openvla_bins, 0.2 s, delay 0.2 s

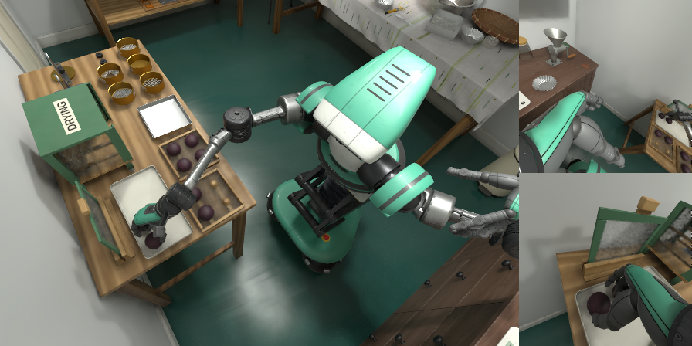R -338 196 832, -13 74 66, -98 -20 3, 39, tips 15 10 124, 15 83 126, 7 44 74, -10 40 66, -21 39 60. L 393 53 538, -78 7 62, 15 -95 29, 96, tips 15 12 123, 21 -106 124, 4 -106 125, -13 -107 122, -28 -104 102. Base. Camera 891, 8 -50 -86

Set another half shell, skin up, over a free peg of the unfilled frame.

127 133 137 128 128 128 106 128 128 128 128 128 128 128 128 128 128 128 128 128 128 128 128 128 128 128 128 128 255 128 128 128 128 128 128 128 128 128 128 128 128 128 128 128 128 128 128
